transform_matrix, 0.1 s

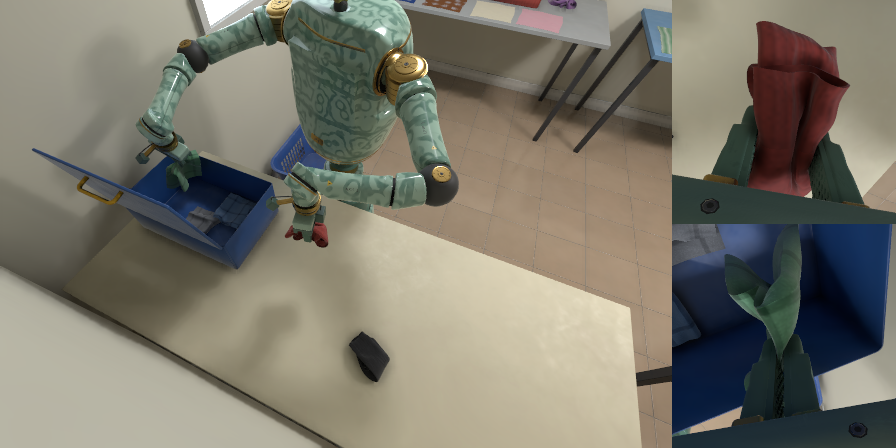R 535 -270 203, -11 -30 -95, 32 -91 25, 3. L 427 264 233, 0 0 -100, -84 -55 0, 33. Base. Camera 714 635 960, -41 -38 -83, -70 71 1
right matrix: 0.939 0.325 -0.112 0.535 0.281 -0.913 -0.296 -0.270 -0.199 0.246 -0.949 0.203; gripper: 0.003
left matrix: 0.547 -0.837 -0.003 0.427 -0.837 -0.547 -0.004 0.264 0.002 0.005 -1.000 0.233; gripper: 0.033
base: 0.000 0.000 0.000

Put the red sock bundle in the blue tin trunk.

right matrix: 0.943 0.321 -0.092 0.539 0.276 -0.904 -0.327 -0.282 -0.188 0.283 -0.941 0.177; gripper: 0.000
